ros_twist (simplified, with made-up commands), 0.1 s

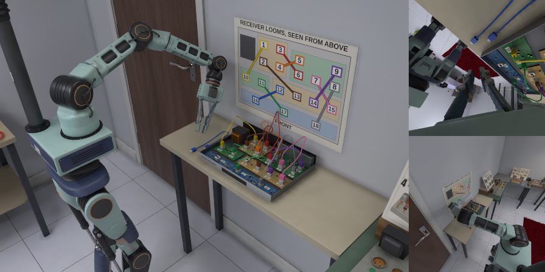R 480 -127 128, -61 -26 -75, 74 -52 -42, 18. Base. Camera -383 -1221 991, 52 65 -55, 75 -65 -6

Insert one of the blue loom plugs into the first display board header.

twist: {linear: {x: -0.009, y: 0.044, z: -0.038}, angular: {x: -0.51, y: -0.09, z: -1.01}}
gripper: {position: 0.018}
cmd_vel: {linear: {x: 0.000, y: 0.000}, angular: {z: 0.00}}
